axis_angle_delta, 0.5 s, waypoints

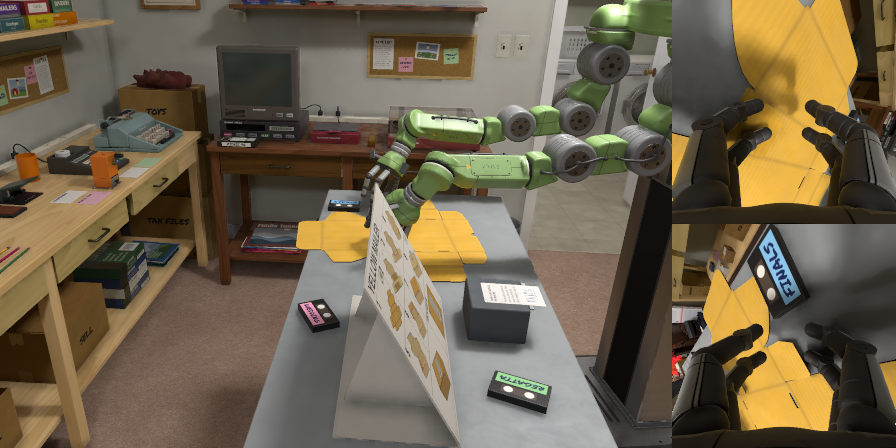R 743 -133 920, 50 35 -79, -51 -63 -59, 45, tips 18 -30 146, 18 31 146, -18 32 147, -18 -30 146. L 758 105 916, 47 -39 -79, 44 -67 59, 45, tips 18 31 146, 18 -31 146, -18 -22 144, -18 31 146. Base. Camera 961 1432 1522, -6 -91 -40, -100 6 1

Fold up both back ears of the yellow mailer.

right position: 0.2 -0.2 -0.7; rotation: -0.92 0.10 -0.38 0.2; gripper: 4.6; thumb: 0.0 0.0 0.0; index: 0.0 0.0 0.1; middle: 0.0 -0.1 0.0; ring: 0.0 0.0 0.0
left position: -0.1 -0.1 -1.1; rotation: -0.71 0.59 0.39 0.1; gripper: 4.5; thumb: 0.0 0.0 0.0; index: 0.0 0.0 0.0; middle: 0.0 -3.6 0.3; ring: 0.0 0.0 0.0
base: 0.0 0.0 0.0
